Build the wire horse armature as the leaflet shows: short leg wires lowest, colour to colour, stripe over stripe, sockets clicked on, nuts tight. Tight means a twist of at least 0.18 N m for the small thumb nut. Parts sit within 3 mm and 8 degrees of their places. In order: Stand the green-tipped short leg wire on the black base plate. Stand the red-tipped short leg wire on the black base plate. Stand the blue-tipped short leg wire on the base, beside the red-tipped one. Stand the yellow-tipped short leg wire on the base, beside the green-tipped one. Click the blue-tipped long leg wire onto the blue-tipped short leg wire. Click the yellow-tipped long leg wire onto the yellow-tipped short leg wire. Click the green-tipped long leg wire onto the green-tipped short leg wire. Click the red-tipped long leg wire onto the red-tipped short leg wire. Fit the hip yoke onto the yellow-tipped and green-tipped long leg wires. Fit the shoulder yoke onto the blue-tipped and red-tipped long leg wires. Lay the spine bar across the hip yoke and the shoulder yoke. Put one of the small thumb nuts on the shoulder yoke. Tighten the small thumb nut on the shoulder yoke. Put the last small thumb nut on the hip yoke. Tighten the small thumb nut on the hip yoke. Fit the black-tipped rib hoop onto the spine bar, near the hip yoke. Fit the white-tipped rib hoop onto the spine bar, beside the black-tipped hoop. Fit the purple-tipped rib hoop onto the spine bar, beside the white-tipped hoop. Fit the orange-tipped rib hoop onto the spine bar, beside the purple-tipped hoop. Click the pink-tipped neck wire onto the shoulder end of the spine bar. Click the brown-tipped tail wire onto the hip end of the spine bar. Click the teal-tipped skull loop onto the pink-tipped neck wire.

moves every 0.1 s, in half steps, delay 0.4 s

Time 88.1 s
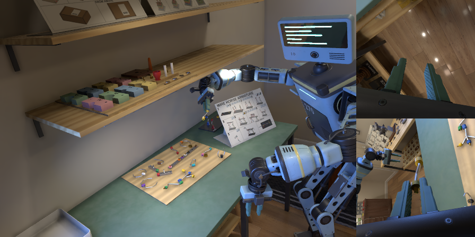C523 R526652611495548412442570541015e600624685 L553708459492600502599507509032e633633457

R507524606522488523500e524494532 L500502497
R507528606525488521500
R507528609527488520500
R508530607530486517500
R508530607531486516500
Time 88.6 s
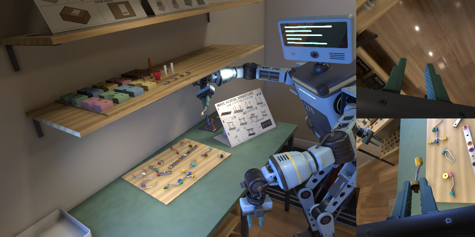C523 R526658639490560420422545543015e607624697 L554713452500600500600500508032e627638462

R510530606531486513500
R511532605533488512500
R511532605535488510500
R515534607533486509500
R518536604532484507500e512496511
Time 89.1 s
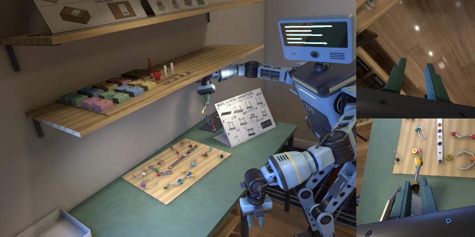C523 R528666669487576437411519541015e612624704 L554713452500600500600500508032e627638462

R524538605532484505500e513496513
R528536604532482505500e513498515
R531538601531482503500
R535542599531482500500
R540546596529482497500
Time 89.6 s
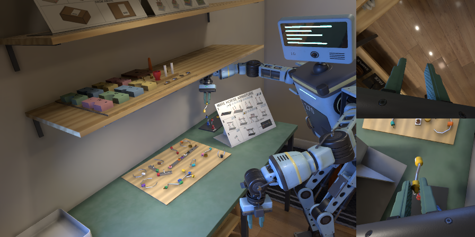C523 R532675697487591460405500531015e615624707 L554713452500600500600500508032e627638462

R544542594527480496500
R546544594529480494500
R548544593529480494500
R548544590529480494500
R548544590529480494500
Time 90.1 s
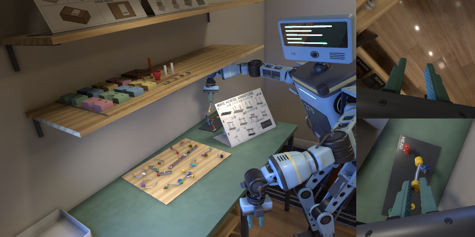C523 R540685721491598482401493515015e620625712 L554713452500600500600500508032e627638462

R542544582525482495500
R533542566520486496500
R520538543514492499500
R510536518
R501526504
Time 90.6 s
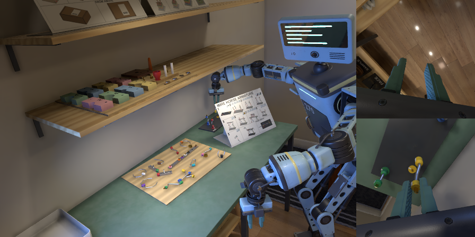C523 R552696747497600508400497494015e626628717 L554713452500600500600500508032e627638462

R500510500500500500500
hold
R500500500
hold
hold
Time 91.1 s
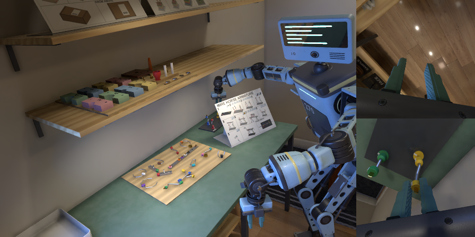C523 R557706756498598517401500487015e628632719 L554713452500600500600500508032e627638462

R499500498502500499500
R497502497502500496500
R497506497
R499510498502502499500
R500510500
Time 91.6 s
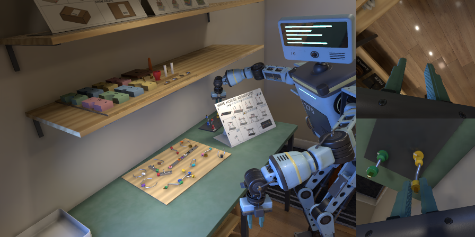C523 R557707757498598518401500487015e628633718 L554713452500600500600500508032e627638462

R500510500
R500512500
R500512500
R500512500
R500510500
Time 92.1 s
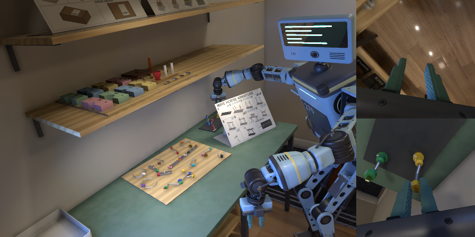C523 R557709756499598519401502488015e626633717 L554713452500600500600500508032e627638462

R500514500
R498520501
R498502501500500500500
hold
hold
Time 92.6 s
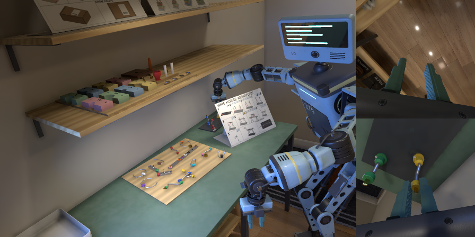C523 R557710756499598519401501488015e626635717 L554713452500600500600500508032e627638462

hold
hold
R498500501500500500517
hold
hold
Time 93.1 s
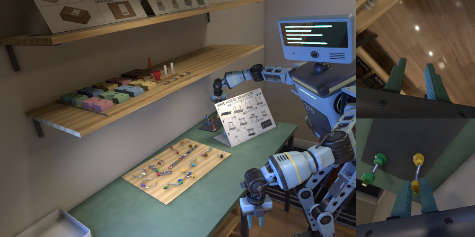C523 R557711756499598519401501488015e626635717 L554713452500600500600500508032e627638462

hold
R500498497
R501480494
R501456492
R501426492
R502410490
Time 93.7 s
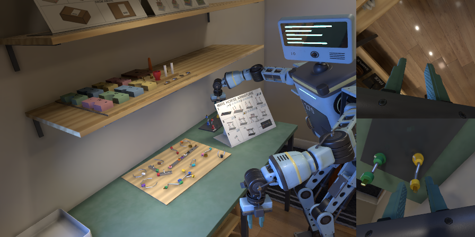C523 R557711756499598519401501488032e626635717 L554713452500600500600500508032e627638462

R502412493
R500426497
R500446500
R500464500
R501482502499500498500
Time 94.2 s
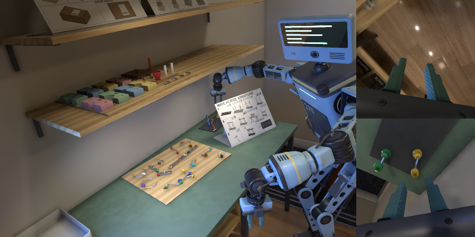C523 R557696754499598520401501488032e630628720 L554713452500600500600500508032e627638462

hold
R500500500
hold
hold
B501501495
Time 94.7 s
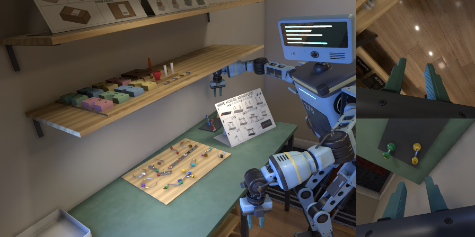C523 R557683754499598519401501488032e631624720 L554713452500600500600500508032e627638462

B502504484
B503507471
B504509460
B505512450
B506514441
B508515433
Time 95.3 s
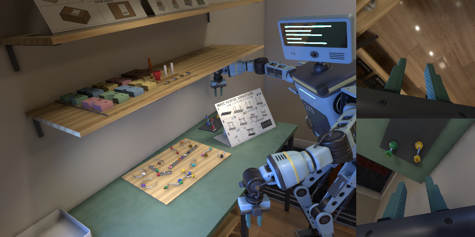C523 R560683756500598519401502490032e633624720 L551713454500600500600500506032e625638462

B509516428
B509518423
B509518422
B509518422
B509517424
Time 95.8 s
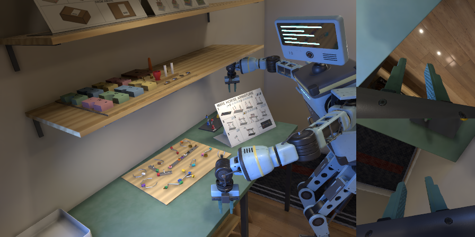C523 R588683770503598519400502507032e657624723 L528713474500600500599500489032e599638472

B508516429
B507515435
B506514442
B506511452
B505509462
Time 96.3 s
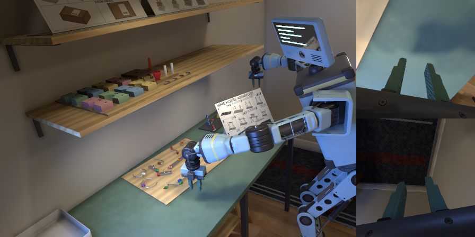C523 R644683784509598517407502538032e693624718 L495713521500600500591500458032e564638494

B503506473
B501503486
hold
hold
hold
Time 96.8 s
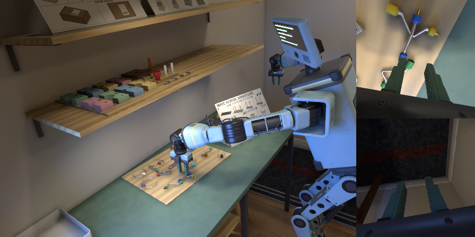C523 R681683783512598515417501555032e716624709 L482713555500600500581500441032e545638515

hold
hold
hold
L500508500500506500494
L501518502500512500500
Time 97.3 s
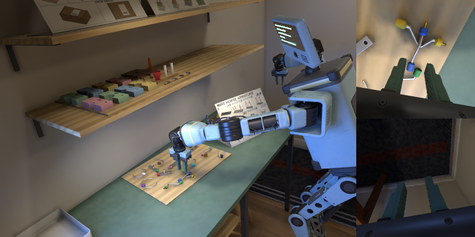C523 R686683782512598515418502557032e718624707 L482713559500600500579500439032e543638518

L503530503500520500500
L500538503500522500500
L501542502500516500500
L501538502500508500500
L500530500
L500522500
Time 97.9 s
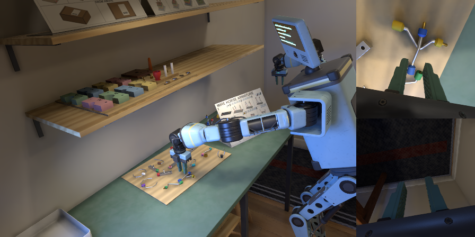C523 R686683782512598515418502557032e718624707 L482717560500600500574500432026e543640519

L500514500
L500510500
hold
hold
hold
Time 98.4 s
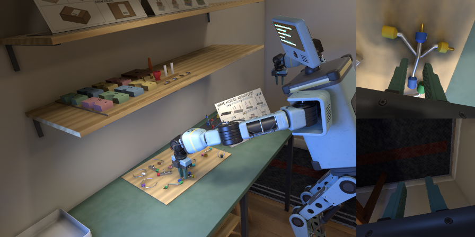C523 R686683782512598515418502557032e718624707 L482726560500600500568500427026e544645522

L500500500500500500474
hold
hold
hold
hold
hold
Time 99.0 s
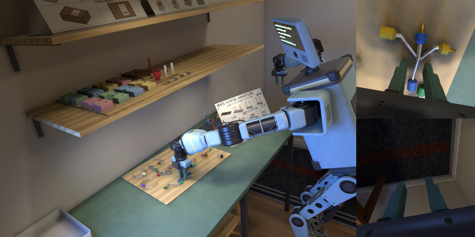C523 R686683782512598515418502557032e718624707 L482727560500600500568500427026e544646522

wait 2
R485496479498496504504 L500476500
R469490453496492508500 L504450505
R454482429493488511500 L526436522505498496500e497458471
R443480415490486513500 L551438543511498491500e499460470
R438478409490486516500 L567446559513496487500e499468477
